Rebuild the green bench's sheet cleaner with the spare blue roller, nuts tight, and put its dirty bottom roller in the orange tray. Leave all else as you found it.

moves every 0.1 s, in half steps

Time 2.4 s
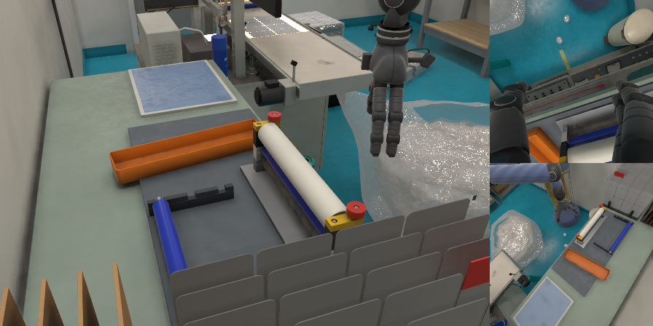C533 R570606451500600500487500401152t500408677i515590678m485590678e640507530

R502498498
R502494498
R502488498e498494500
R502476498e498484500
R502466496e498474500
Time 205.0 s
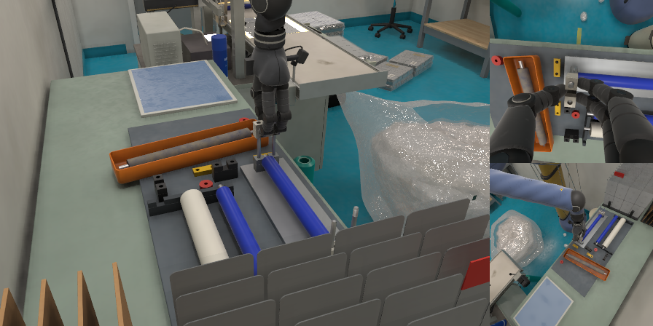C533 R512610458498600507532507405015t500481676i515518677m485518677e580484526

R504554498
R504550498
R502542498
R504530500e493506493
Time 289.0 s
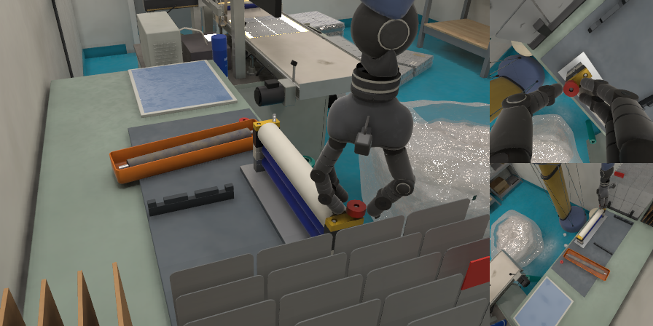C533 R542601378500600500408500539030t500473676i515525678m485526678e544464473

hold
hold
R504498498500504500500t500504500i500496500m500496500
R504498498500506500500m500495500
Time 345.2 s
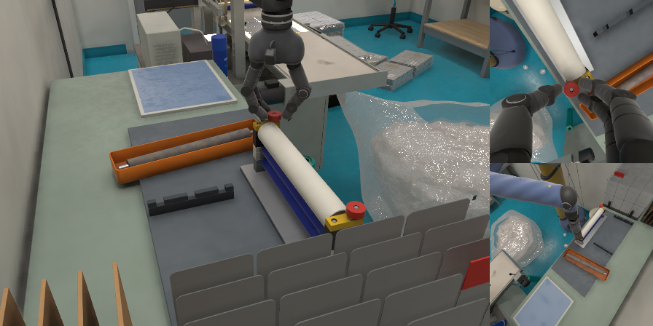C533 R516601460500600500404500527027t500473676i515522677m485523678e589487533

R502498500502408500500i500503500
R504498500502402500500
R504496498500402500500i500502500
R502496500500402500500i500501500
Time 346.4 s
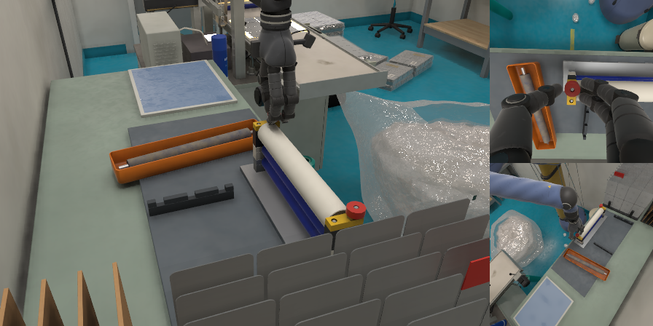C533 R515601460500600500536500407031t500472676i515526678m485526678e589487533

R502496498502400500500
R502496498500402500500
R502498498500402500500
R502496498502402500500
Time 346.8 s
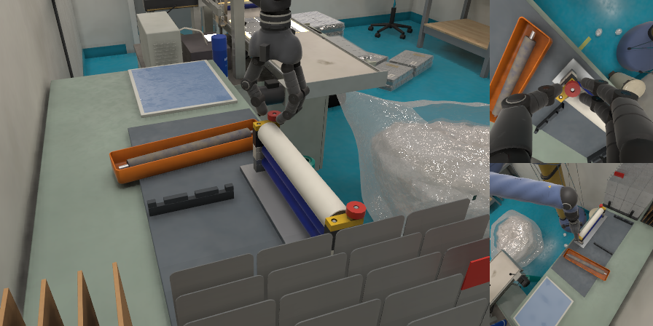C533 R515601460500600500585500447031t500472676i515526678m485526678e589487533

R502496496502402502500e496494500
R504496498500402502500
R504496498500400500500
R504498498500400500500
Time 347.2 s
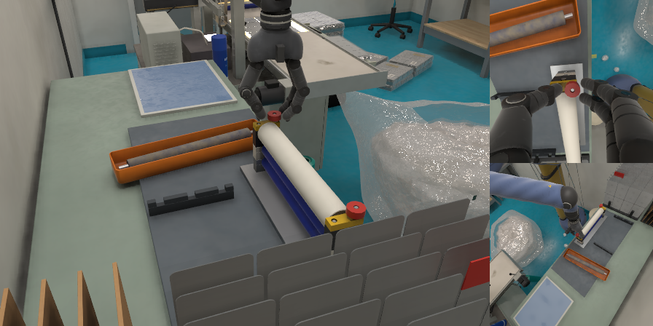C533 R515601460500600500597500525031t500472676i515526678m485526678e588487533

R502496496500402500500
R504496498500402500500
R504496498500402502500
R504496498500402502500
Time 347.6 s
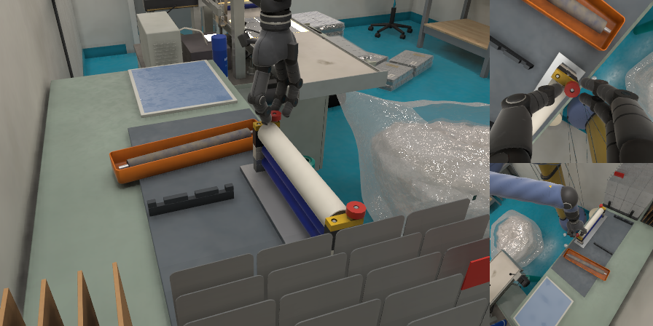C533 R515601459500600500555500583031t500472676i515526678m485526678e588487533

R504496498502402500500
R504498498502400500500
R504498498500402500500
R504496500500408500500e500494502
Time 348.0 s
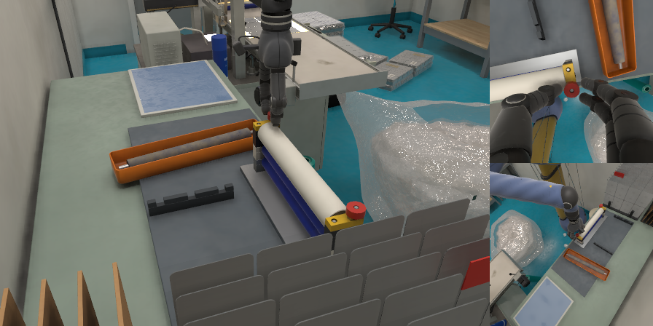C533 R516601459500600500485500599031t500472676i515526678m485526678e588487533

R504496500500420500500
R502494498500442502500
R504496498500472500500
hold
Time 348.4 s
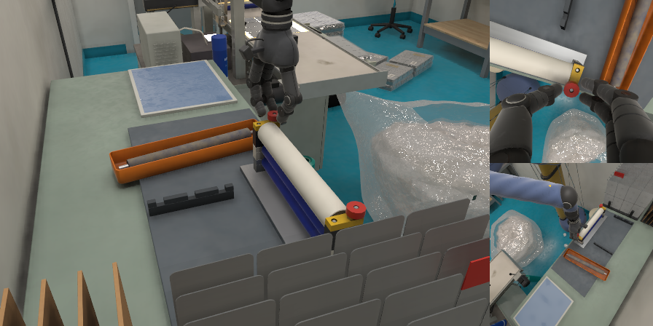C533 R516601459499600500446500584031t500472676i515526678m485526678e588486533

hold
R504498498500504500500t500503500i500496499m500497500
R504498498500506500500t500510500i500494499m500491500
R504498500500506500500t500506500i500495500m500496500
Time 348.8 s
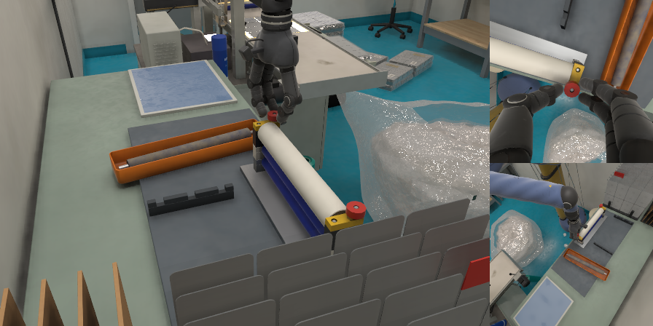C533 R516601459500600500447500585028t500474676i515524678m485524678e588486533

R502496500500506500500t500499500i500496500m500496500
R502496500500512500500i500496500m500501500
R502498500500520502500t500504499i500499500m500499500
R502498498502538502500t500510498i500498499m500496499
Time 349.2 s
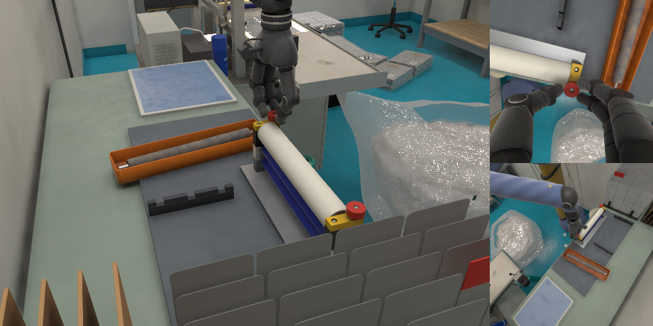C533 R516601459500600500455500589023t500475677i515519678m485521678e589486533

R504496498500558500500t500511497i500496498m500494498
R502496498500576500500t500511497i500495498m500493498
R502496500500592500500i500494498m500493498
R502496500500598500500t500511496i500493498m500493498
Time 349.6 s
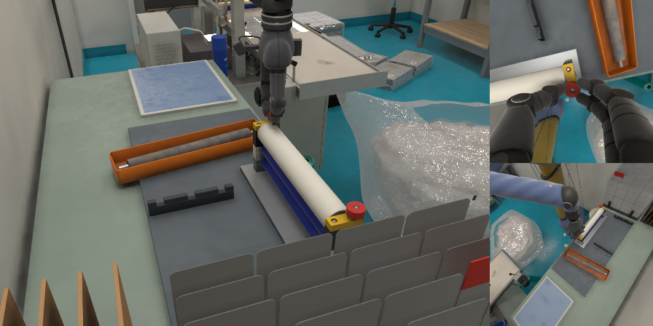C533 R516601459499600500507500600018t500479676i515519677m485519678e588487533

R502498502500598500500
R502498502500596500500t500512496i500492497m500492497
R502498502500598500500
R502498502500598500500e496496500
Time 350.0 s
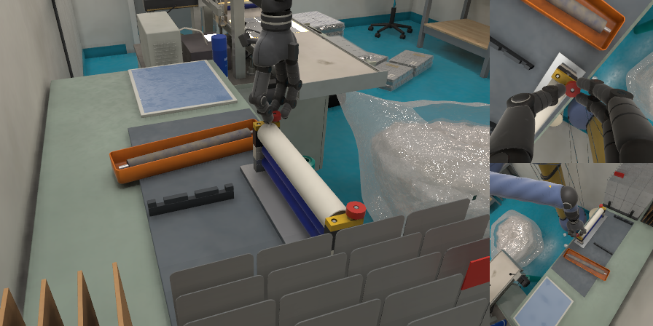C533 R515601459499600500570501571017t500479676i515518677m485519678e589487533

R504498502500598500500
R504498500500598498500
R504496500500598498500
R504496500500598500500
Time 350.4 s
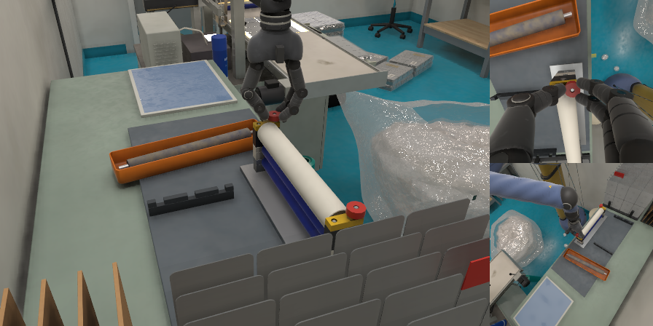C533 R515601460500600500600500507017t500479677i515518677m485518677e588487533

R504496500500596500500
R504496500500598500500
R504496500500596500500
R504496500500596500500
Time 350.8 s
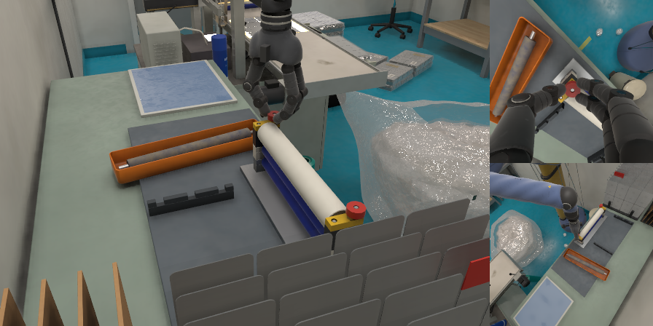C533 R515601460499600500585501447017t500479677i515518677m485518677e589487533

R504496498500596498500
R504496498500596498500e496494500
R504496498500598500500
R504496498500600500500
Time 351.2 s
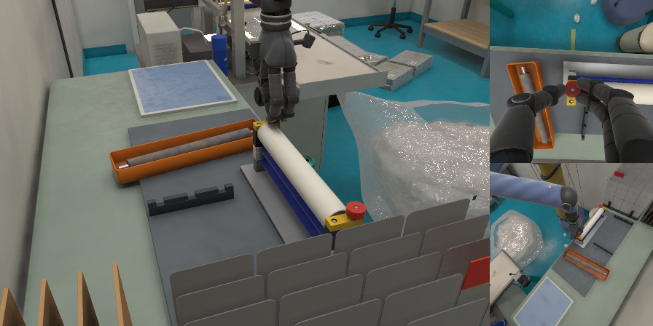C533 R516601460500600500530500405017t500479677i515518677m485519677e589486533

R504496498500596500500
R504496498500596500500
R504496498500596500500
R502496498500598500500
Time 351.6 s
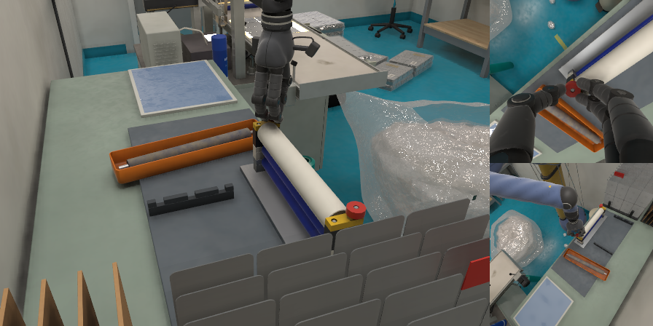C533 R516601460500600500459500409017t500479677i515518677m485519677e589487533

R502496498500596500500
R502496498500596502500
R502496498500598502500
R502496498498598500500
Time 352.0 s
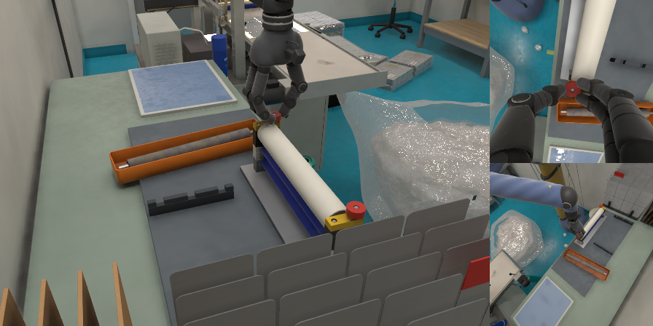C533 R516601460499600501409500458017t500479677i515518677m485518677e589488533

R500496498498596500500
R500498498500594500500
R502496498500580500500e498498500
R502496500500562500500
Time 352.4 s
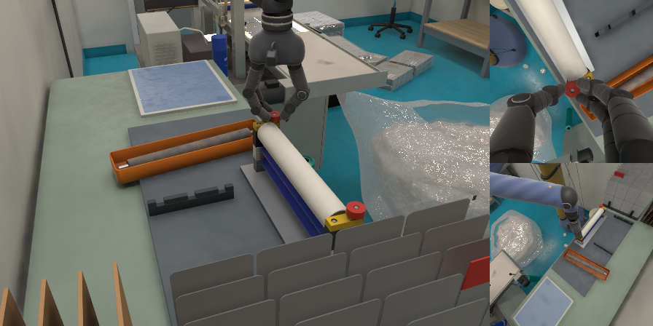C533 R516601459500600500405500531017t500479677i515518677m485518677e589488533

R500496500500534502500
hold
R502496500
hold
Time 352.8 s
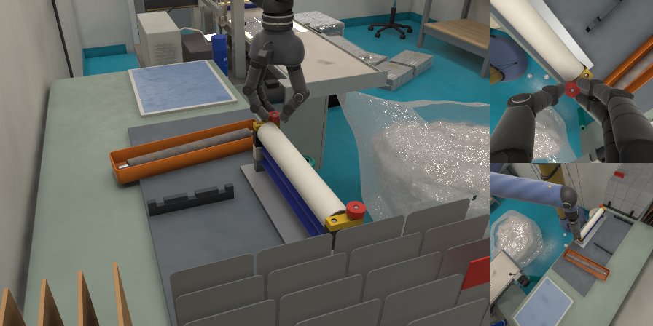C533 R516601459499600500411500546017t500479677i515518677m485518677e589487533

Rt500508497i500495499m500495499
R500494500500498500500t500502500i500499500m500499500
R500494500500494500500t500499500i500501500m500501500
R502496500502492500500t500498500i500502500m500502500
R502496500502484500500t500497500i500504500m500504500
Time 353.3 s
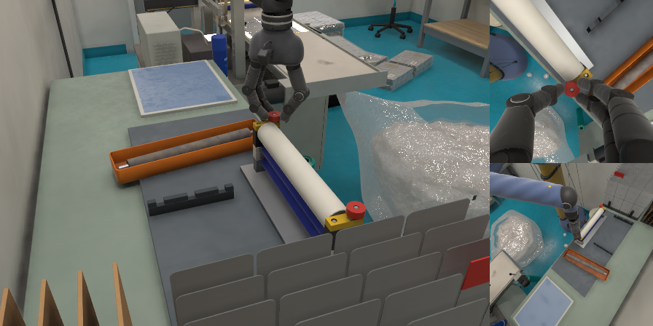C533 R516601460500600500410500543021t500476677i515519678m485519678e589487533

R502496500500466500500t500496499i500505500m500505500
R504496500500446500500i500505500m500505500
R504496500500424500500
R504496498500408502500
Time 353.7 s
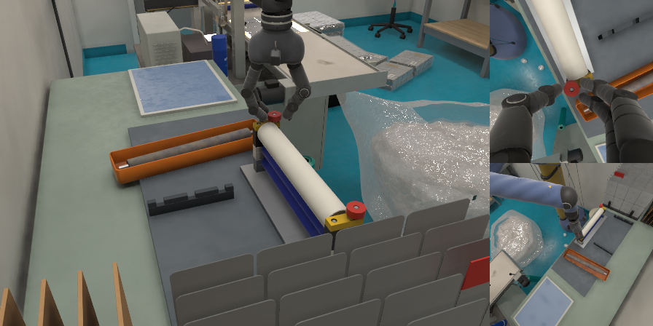C533 R516601460500600500401500515029t500472676i515524678m485524678e589488533

R502496500500402502500
R502496500502402500500
R502496498502402500500e494496497
R502498498500402500500
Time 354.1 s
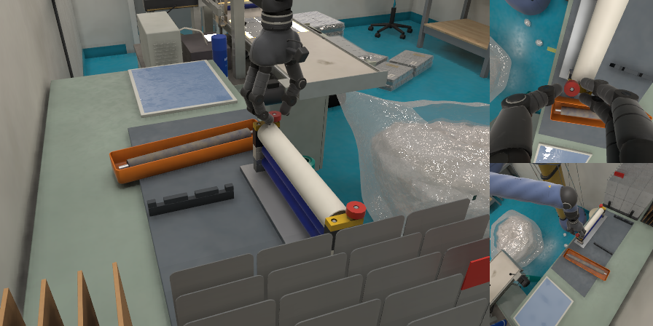C533 R516601460499600500416500446031t500472676i515525678m485525678e589487533

R502496500500402500500
R504498500500400500500
R502496498500400500500
R502496498502402500500
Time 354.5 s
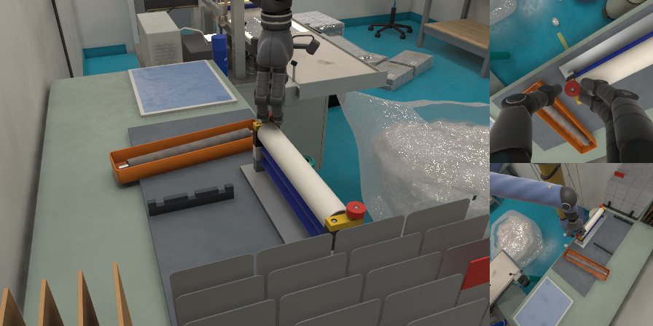C533 R516601460500600500483500402031t500472676i515525678m485525678e589487533

R502496498502402500500
R502496498500402500500
R502496498500402500500
R502496498500402502500
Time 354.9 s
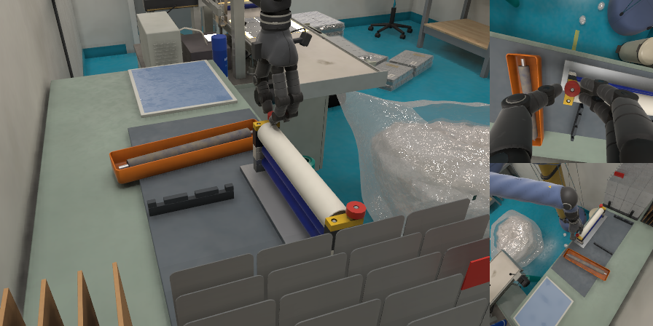C533 R515601460500600500544500410031t500472676i515525678m485525678e589487533

R502496498500402502500e496494500
R502498498500402500500
R500496496500400500500
R504498498502402500500
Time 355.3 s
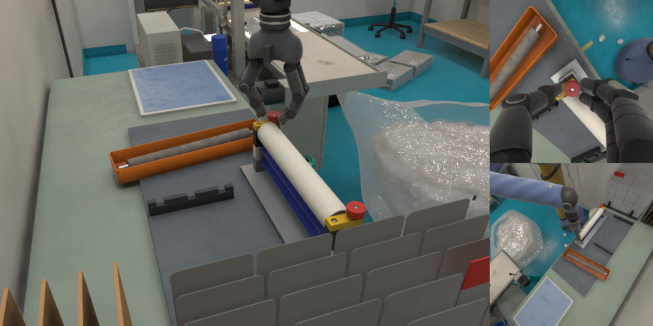C533 R515601460500600500596500471031t500472676i515525678m485525678e588487533

R502496498502402502500
R504496498500402502500
R504496498500402500500
R504496498500402500500
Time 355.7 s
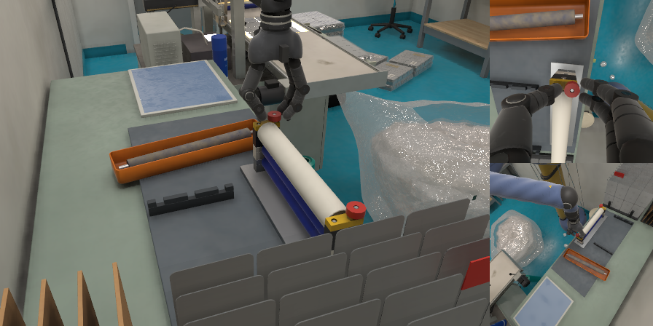C533 R515601460500600500591500542031t500472676i515525678m485525678e588487533

R504496498500402500500
R504496498500402500500
R504496498500402500500
R504496498500402500500e496494500
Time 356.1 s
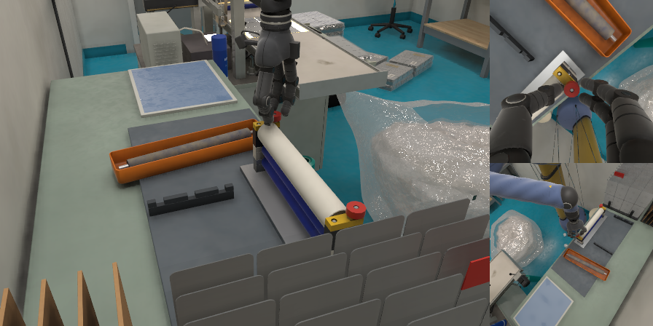C533 R515601459500600500539500592031t500472676i515525678m485525678e588487533

R504498498500402502500
R502496498500400502500
R506498501502406500500
R504496498502422500500
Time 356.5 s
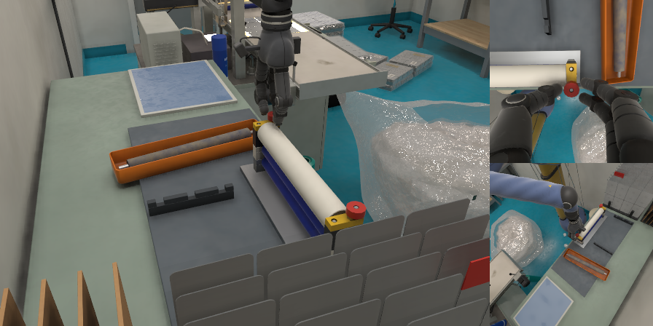C533 R516601459499600500477500597031t500472676i515525678m485525678e588486533

R502496498500444500500
R502496498500472500500
hold
hold
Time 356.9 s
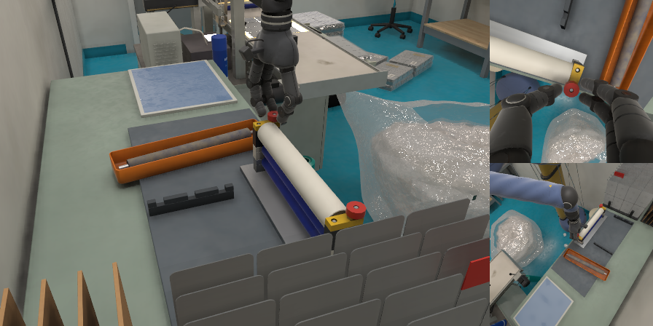C533 R516601459500600500446499584031t500472676i515525678m485525678e588486533

hold
R504496498498502500500t500507500i500496500m500496500
R504496498498506500500t500510500
R504496500500506500500t500504500i500496500m500496500
R502496500500508500500t500498500i500496501m500496501
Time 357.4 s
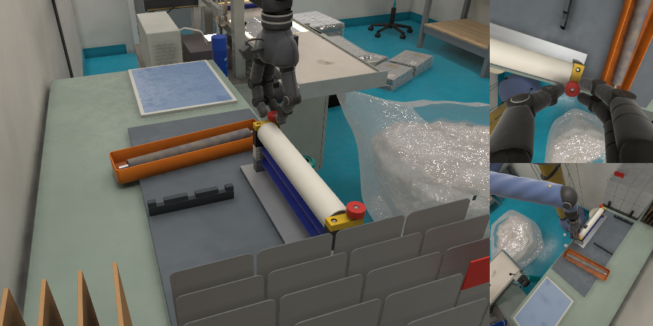C533 R516601459500600500448500586022t500477677i515522678m485522678e589486533

R502498500500512500500i500496500m500496500
R502498500500520500500i500496500m500495500
R502496498500538500500t500506499i500498499m500498499
R502496498500558500500t500511497i500496498m500495498
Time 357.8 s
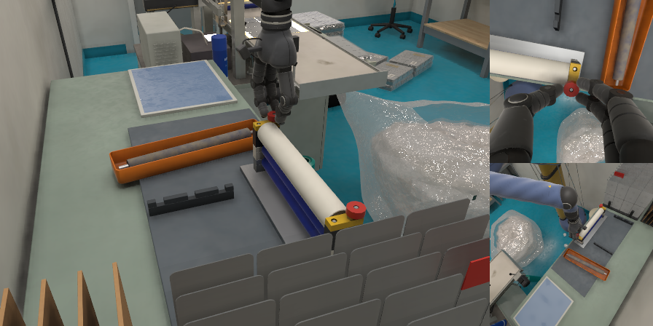C533 R516601460500600499463501593021t500475677i515518678m485519678e589487533

R502496498500576500500t500513496i500495497m500494497
R502496498500590500500t500512496i500494498m500493497
R502496500500594500500i500494498
R502496500500596500500t500511496i500492497m500492497
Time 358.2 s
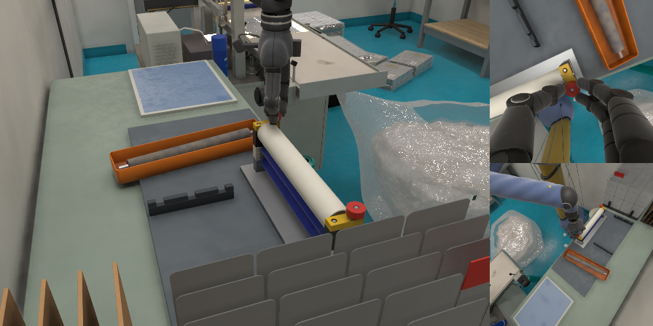C533 R516601459500600499524501597017t500478676i515518677m485518677e589487533

R502496500500596498500e494498497
R502496500500596498500
R502496500502598500500
R504496500502596500500
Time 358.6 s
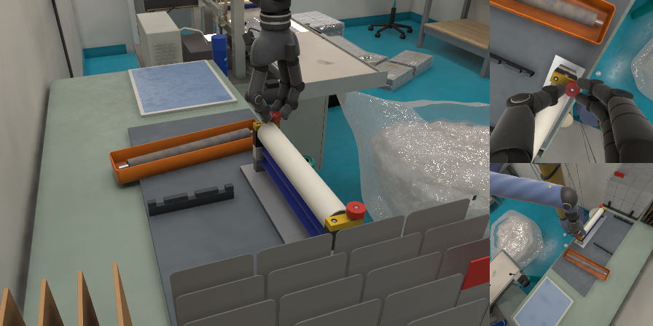C533 R515601459500600499582500557017t500478676i515518677m485518677e588487533

R502496500500596500500
R504496500500596500500
R504496500500596498500
R504496500500596498500
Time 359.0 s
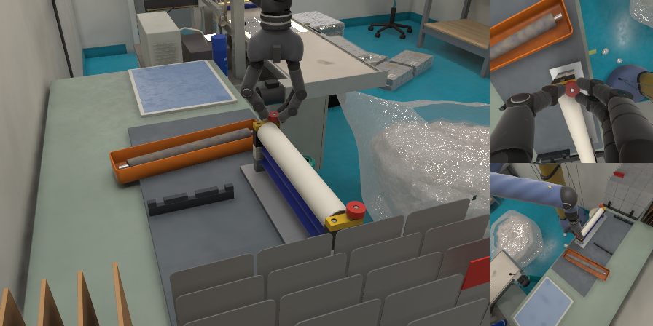C533 R515601460500600499600500490017t500478676i515518677m485518677e589487533

R504496500500596500500
R504496500500596500500e496496500
R504496500500596500500
R504496500500596498500
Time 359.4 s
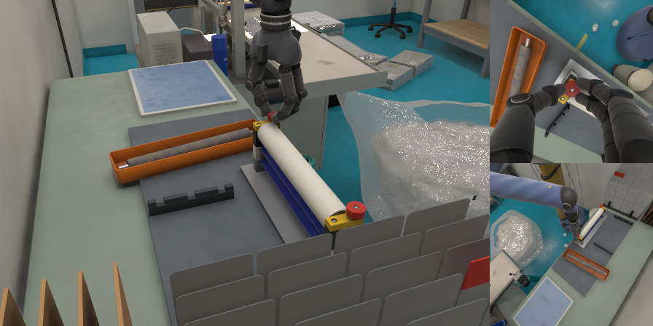C533 R515601460500600500569500428017t500479676i515518677m485518677e589487533

R504496500500596498500
R504496498500596500500
R504496498500598500500
R504496498500596500500
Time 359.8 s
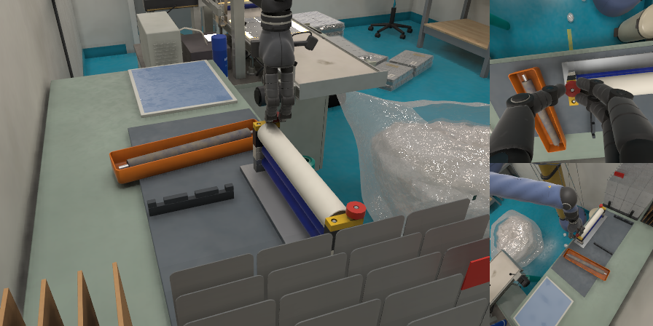C533 R516601460500600500514500401017t500479676i515518677m485518677e589487533

R504496498500596500500
R504496498500596500500
R504496498500596500500
R504496498500596500500e498498500
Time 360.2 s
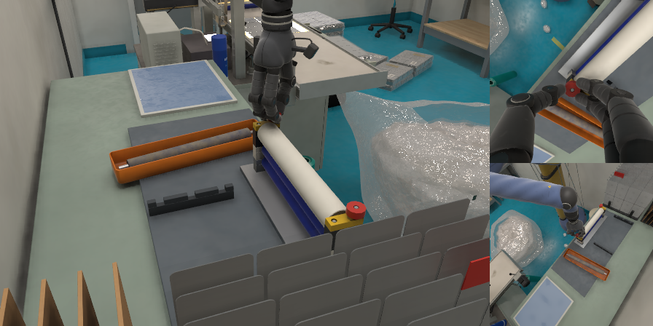C533 R516601460500600500439500421017t500479676i515518677m485518677e589488533

R502496498498596500500t500507498i500495499m500495499
R502496498498598500500
R502496498500596500500t500509497
R502496500500590500500t500510496i500495498m500492497
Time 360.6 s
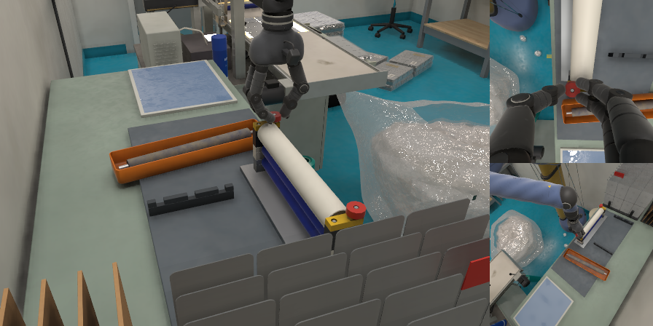C533 R516601459500600500402500479017t500478676i515517677m485519678e589487533

R502498500500578500500t500512496i500494498m500491497
R502498500500556500500i500495498
R502496502500528500500
Rm500490496
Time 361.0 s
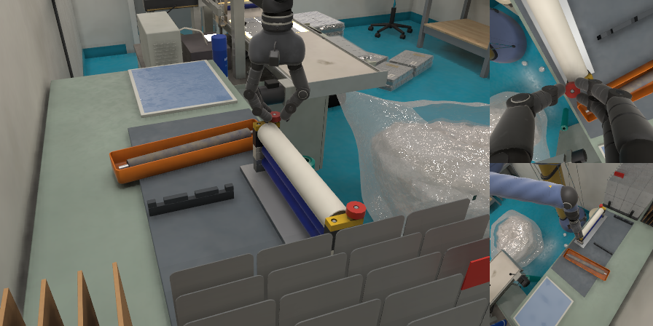C533 R516601459500600500402500520017t500478677i515515677m485520678e589488533

hold
hold
R502496504500514500500
R502494504500528500500
